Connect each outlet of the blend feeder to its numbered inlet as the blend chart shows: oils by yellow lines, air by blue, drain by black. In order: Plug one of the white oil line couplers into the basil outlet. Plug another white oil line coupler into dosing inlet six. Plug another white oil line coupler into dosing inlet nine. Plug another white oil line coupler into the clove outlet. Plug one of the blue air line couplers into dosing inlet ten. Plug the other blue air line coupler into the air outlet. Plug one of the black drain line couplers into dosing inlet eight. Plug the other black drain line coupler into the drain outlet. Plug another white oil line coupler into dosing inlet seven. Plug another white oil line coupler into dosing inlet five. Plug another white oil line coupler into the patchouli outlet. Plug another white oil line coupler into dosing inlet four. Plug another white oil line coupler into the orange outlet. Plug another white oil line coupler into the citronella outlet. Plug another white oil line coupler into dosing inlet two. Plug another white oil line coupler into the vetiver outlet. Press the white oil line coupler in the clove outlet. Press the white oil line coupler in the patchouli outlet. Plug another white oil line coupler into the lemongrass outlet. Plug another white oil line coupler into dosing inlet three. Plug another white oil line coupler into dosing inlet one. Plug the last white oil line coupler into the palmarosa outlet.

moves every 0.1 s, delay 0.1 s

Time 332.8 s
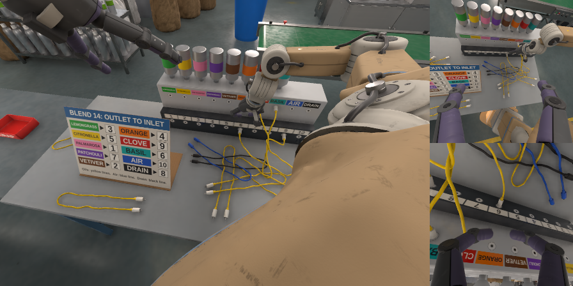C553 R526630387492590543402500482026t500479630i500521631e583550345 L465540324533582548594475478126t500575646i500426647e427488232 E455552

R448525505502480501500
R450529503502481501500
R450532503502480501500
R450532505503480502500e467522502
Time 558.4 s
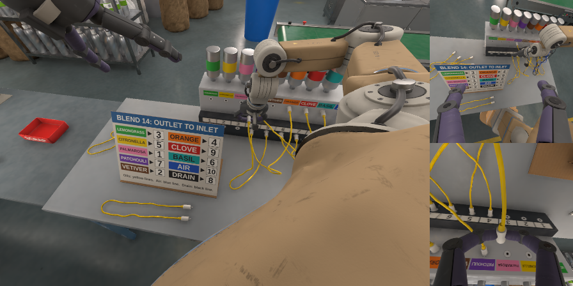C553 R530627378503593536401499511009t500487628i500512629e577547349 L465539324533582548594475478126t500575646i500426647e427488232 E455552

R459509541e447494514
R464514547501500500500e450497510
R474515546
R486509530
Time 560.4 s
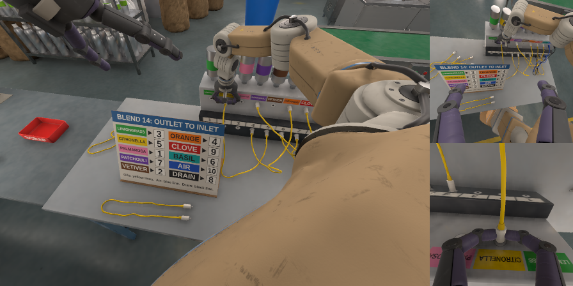C553 R511633410504597525401500515009t500486629i500512629e542546356 L465538324533581548594475478126t500575646i500426647e428488233 E455552

R502498507t500517489i500475482
Ri500474481
R502498504
R501498501
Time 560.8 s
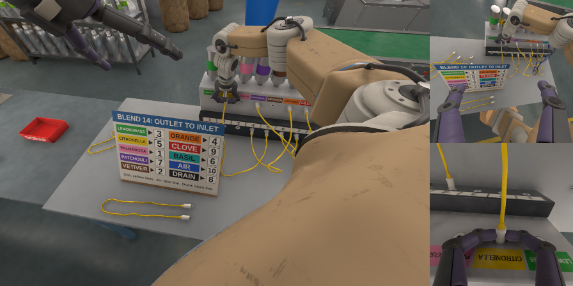C553 R511633412504597525401501514009t500486628i500512629e541546357 L465538324533581548594475478126t500575646i500426647e429488233 E455552

hold
hold
hold
R501497501501501500500
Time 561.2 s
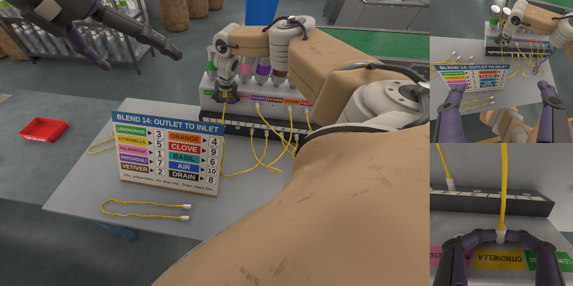C553 R511633411504597526401500515009t500486628i500512629e542546356 L465538324533582548594475478126t500575646i500426647e428488233 E455552

hold
hold
R500498498
hold
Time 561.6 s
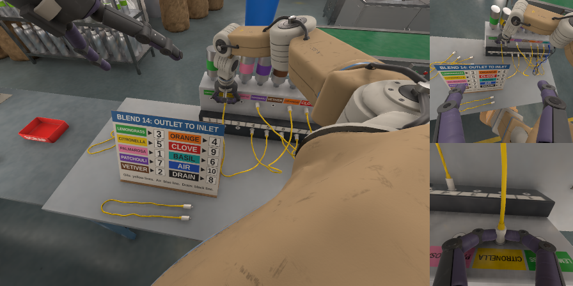C553 R511633411504596526401500515009t500486628i500512629e542546356 L465538324533581548594475478126t500575646i500426647e428488232 E455552

hold
hold
R500498498
hold
hold
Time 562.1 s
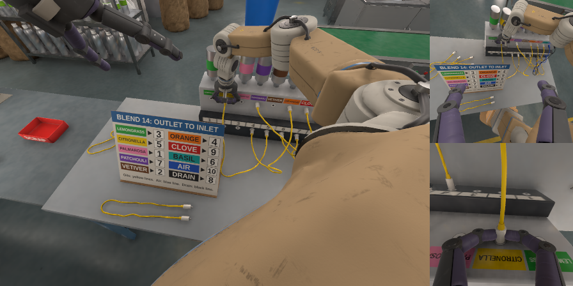C553 R511633410504596526401500515009t500486628i500512629e543546356 L465538324533582548594475478126t500575646i500426647e428488232 E455552

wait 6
Rt500510494i500484490
Rt500501500i500498500
Rt500498500i500501500
Rt500496500i500504500
Rt500493500i500508500
Rt500493501i500509501
Rt500497501i500506501
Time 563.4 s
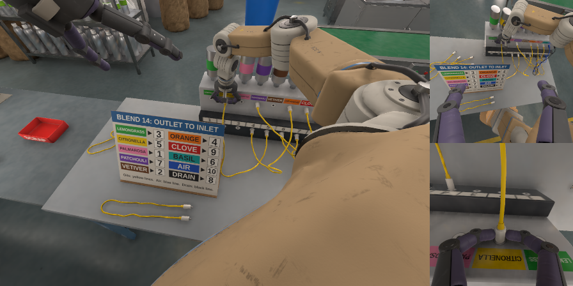C553 R511633410504596526401500515017t500481629i500515629e542546355 L465538324533582548594475478126t500575646i500426647e428487231 E455552

hold
hold
hold
R502493488
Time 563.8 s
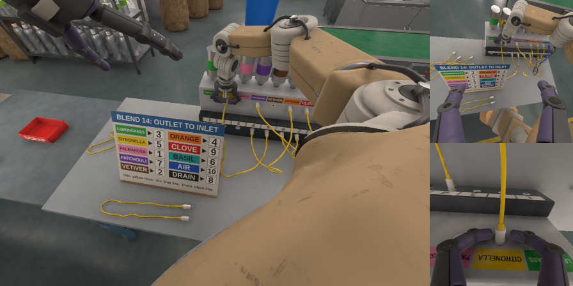C553 R511633410504596526401500515026t500478630i500521630e543546355 L465538323533581548594475478126t500575646i500426647e428487231 E455552

R504483467
R509477450
R516479441e541488497
R524487440499499500500
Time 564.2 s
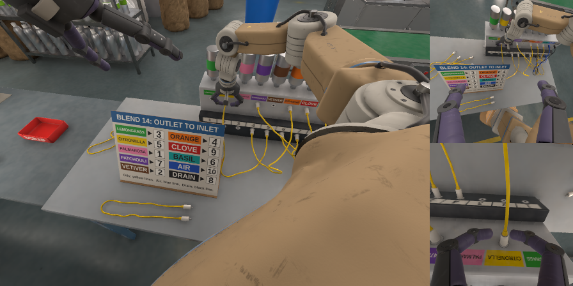C553 R512628399504596527401500515026t500478630i500521630e553543355 L466538323533582548594475478126t500575646i500426647e428487231 E455552

R533496446498497500500
R536501455498490500500
R531502466499479499500
R526502472499470499500
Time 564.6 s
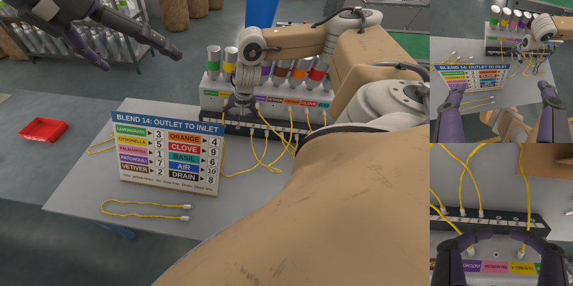C553 R524625378502596527400499509026t500478630i500521630e572541352 L465538324533581548594475478126t500575646i500426647e428488232 E455552

R522502475499467500500
R519502475499467500500
R515503475500467500500
R511505473500466500500
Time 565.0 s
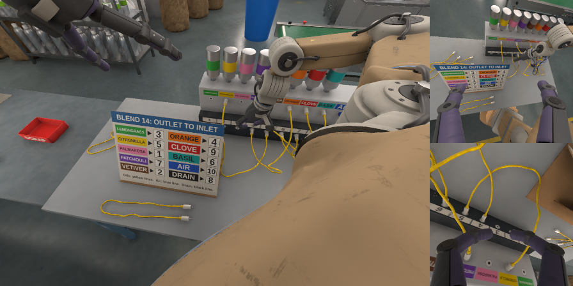C553 R533627367491596525406500465026t500478630i500521630e589541342 L465538324533581548594475478126t500575646i500426647e427488232 E455552

R505506472500466500500
R501507471500466500500
R499508470500467500500
R498509470500467500500
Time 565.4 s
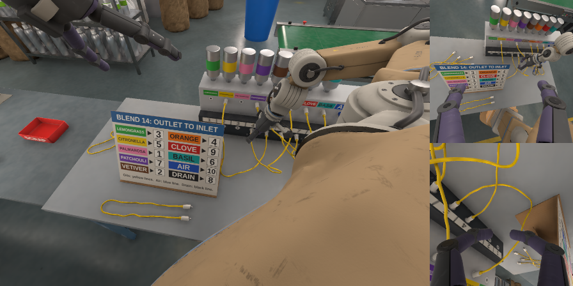C553 R536630356480596518434501425026t500478630i500521630e598540335 L465538324533581548594475478126t500575646i500426647e427488232 E455552

R497509469499466500500
R497508471499467500500
R497509470500467500500
R496509470500467501500
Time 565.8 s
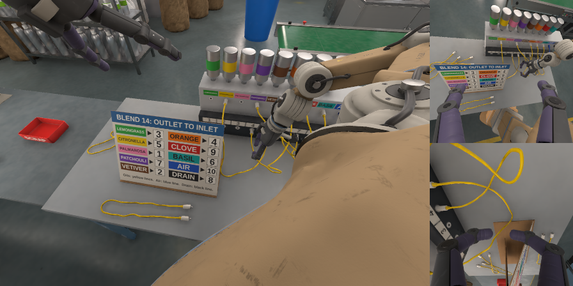C553 R535634344475597506477500403026t500478630i500521630e600540333 L465538324533582548594475478126t500575646i500426647e427488232 E455552

R496509470500466501500
R496509471500467500500
R495508472500468500500
R493508473500467500500
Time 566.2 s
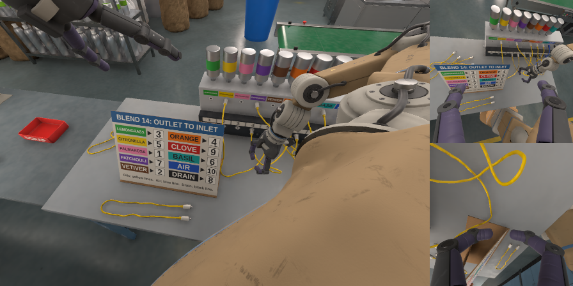C553 R533639332474596494524500403026t500478630i500521630e597541336 L465538324533582548594475478126t500575646i500426647e427488232 E455552

R489509474500467500500
R485509477501467500500e468513522
R481509479501467500500e461511525
R478508482500468500500
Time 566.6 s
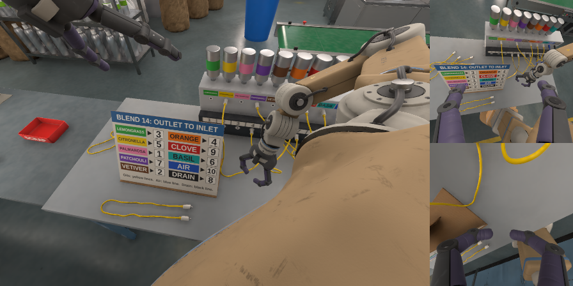C553 R529643321480596483567501426026t500478630i500521630e587546343 L465538324533582548594475478126t500575646i500426647e427488232 E455552

R476508482500467499500
R475508482500467499500
R475508482500467500500
R475509481500467500500
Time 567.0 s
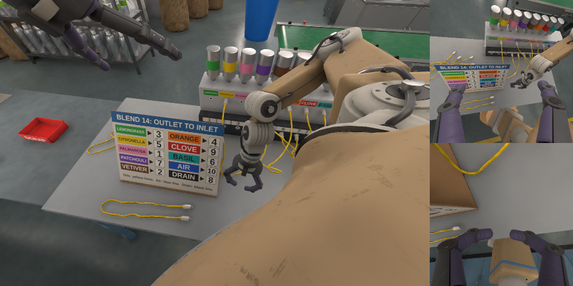C553 R519647314491596475594500465026t500478630i500521630e567552352 L465538324533582548594475478126t500575646i500426647e428488232 E455552

R476509481501467500500
R475508483501468500500
R475508485501468500500e443506495
R474508488500468500500
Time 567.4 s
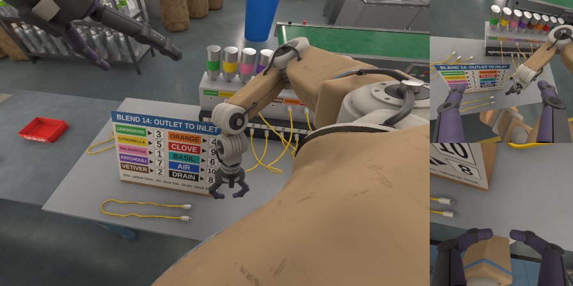C553 R509652307503597474599500513026t500478630i500521630e543557354 L465538324533582548594475478126t500575646i500426647e428488232 E455552

R473507492500468500500
R471506496501467500500
R470506499501466501500
R470505501500467501500
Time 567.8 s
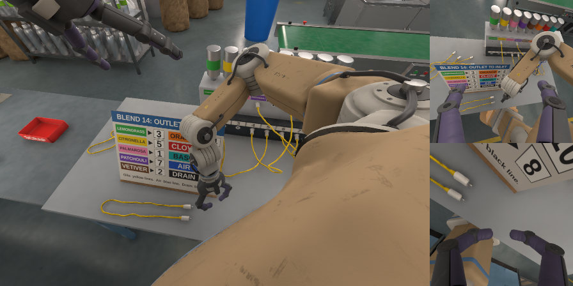C553 R498655304515597478582500557026t500478630i500521630e521558348 L466538324533582548594475478126t500575646i500426647e429487232 E455552

R470505503501467500500
R469506504501467500500
R470506503501467501500
R470509503501469501500
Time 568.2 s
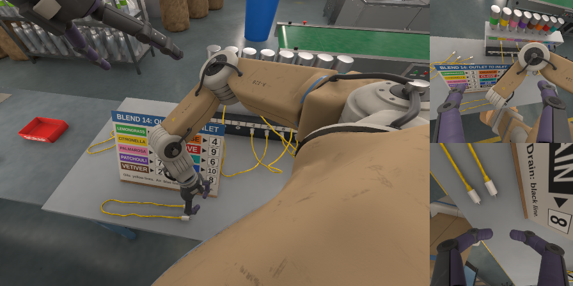C553 R486658305523596488545500589026t500478630i500521630e503558338 L466538324533582548594475478126t500575646i500426647e429487232 E455552

R467514504501473500500
R470514503501480500500
R484507501500490501500
R496501500
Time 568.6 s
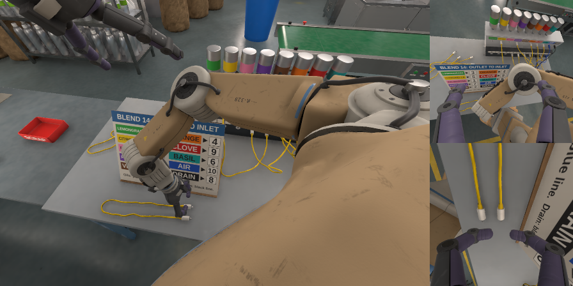C553 R473664308527596498509500600026t500478630i500521630e490559325 L466538324533582548594475478126t500575646i500426647e429487232 E455552

R501499500
hold
hold
hold
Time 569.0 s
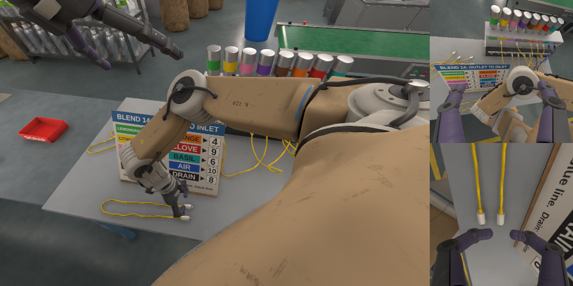C553 R472665308526597498506500600026t500478630i500521630e490559324 L466538324533581548594475478126t500575646i500426647e429487232 E455552

R501498499
hold
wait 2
R502502500500507500500
R502506500500515500500
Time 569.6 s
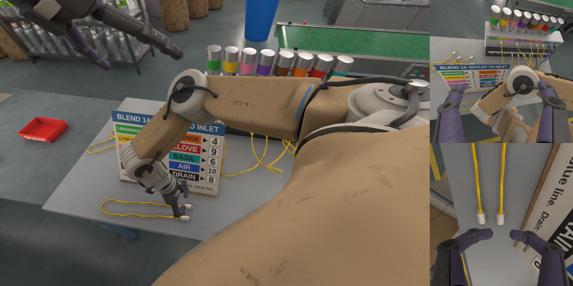C553 R472664308526597498507500600026t500478630i500521630e490559324 L466538324533581548594475478126t500575646i500426647e429487232 E455552

R502508499500518500500
R502507498501518500500
R502507499501518500500
R502507499500518500500
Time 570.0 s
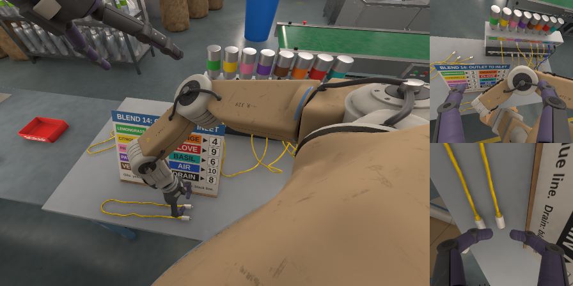C553 R473668308525597492533499595026t500478630i500521630e492563325 L466538324533581548594475478126t500575646i500426647e429487232 E455552

R501507499500518501500
R502507499500518501500
R502507499500518500500
R502508499500517500500
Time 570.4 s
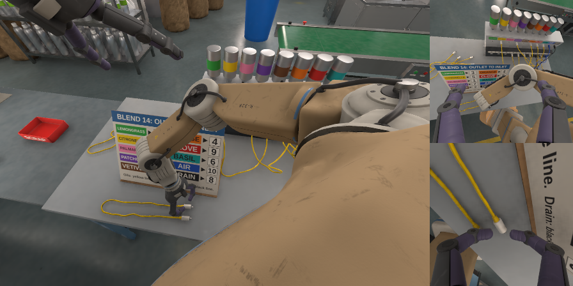C553 R473672308521597486556500583026t500478630i500521630e496567327 L466538324533581548594475478126t500575646i500426647e429487232 E455552

R501509498500510500500
R501511499
R500508499
R500504499
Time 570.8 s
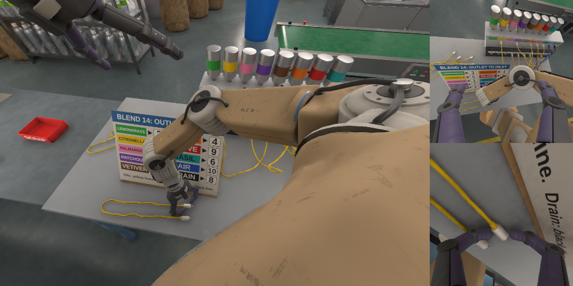C553 R473676308520597483566500575026t500478630i500521630e498571327 L466538324533581548594475478126t500575646i500426647e429487232 E455552

hold
R501500498
Ri500500501
Rt500505501i500496501
hold
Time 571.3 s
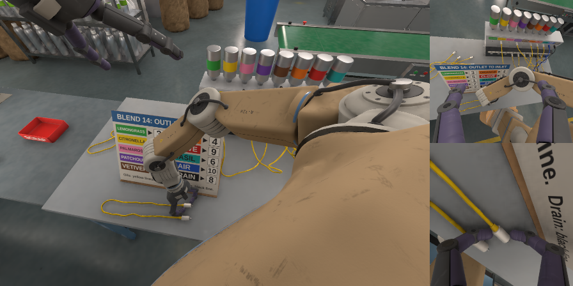C553 R473677308519597483566500575025t500479629i500521630e498571326 L466538324533581548594475478126t500575646i500426647e429488232 E455552

Ri500496501
Rt500498500i500496500
Rt500501499i500495498
Rt500509494i500484491
